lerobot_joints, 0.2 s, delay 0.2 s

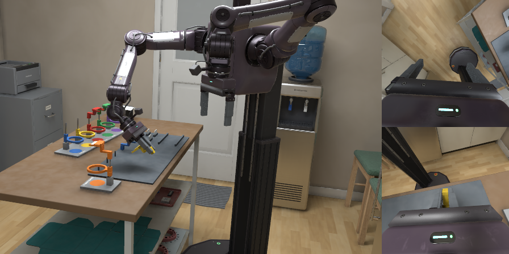R joints 88 31 -131 83 -35 49 -157, 394 -87 92, -50 55 -67, 78 63 -7, 13. L joints -17 127 17 112 -72 31 128, 423 376 352, 0 0 -100, 0 -100 0, 110. Torso joints 819. Base. Camera 1132 1329 661, -53 -80 -28, -84 53 5
{"right_j1.pos": 87.9, "right_j2.pos": 31.3, "right_j3.pos": -131.1, "right_j4.pos": 83.4, "right_j5.pos": -34.7, "right_j6.pos": 49.0, "right_j7.pos": -157.2, "right_grip.pos": 12, "left_j1.pos": -16.7, "left_j2.pos": 127.3, "left_j3.pos": 16.6, "left_j4.pos": 111.8, "left_j5.pos": -71.6, "left_j6.pos": 31.1, "left_j7.pos": 128.0, "left_grip.pos": 100, "t1.pos": 819.4, "forward.pos": 0.0, "left.pos": 0.0, "turn_left.pos": 0.0}

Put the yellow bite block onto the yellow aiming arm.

{"right_j1.pos": 89.2, "right_j2.pos": 46.3, "right_j3.pos": -125.9, "right_j4.pos": 89.6, "right_j5.pos": -37.2, "right_j6.pos": 43.9, "right_j7.pos": -142.2, "right_grip.pos": 0, "left_j1.pos": -16.7, "left_j2.pos": 127.3, "left_j3.pos": 16.5, "left_j4.pos": 111.7, "left_j5.pos": -71.6, "left_j6.pos": 31.1, "left_j7.pos": 127.9, "left_grip.pos": 100, "t1.pos": 819.5, "forward.pos": 0.0, "left.pos": 0.0, "turn_left.pos": 0.0}
